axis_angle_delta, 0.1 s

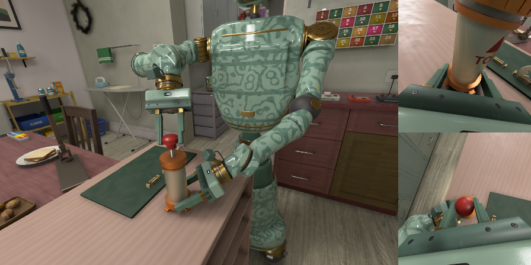R 615 -116 199, 49 20 -85, 37 -93 0, 39. L 612 -115 23, 48 -77 -42, -85 -53 0, 71. Base. Camera 959 111 379, -85 -37 -38, -38 92 -6

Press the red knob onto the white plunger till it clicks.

right position: 0.1 0.0 -0.3; rotation: -0.30 0.95 -0.05 0.9; gripper: 2.9
left position: -0.1 0.1 0.1; rotation: -0.13 0.99 0.00 0.5; gripper: 10.2
base: 0.0 0.0 0.0
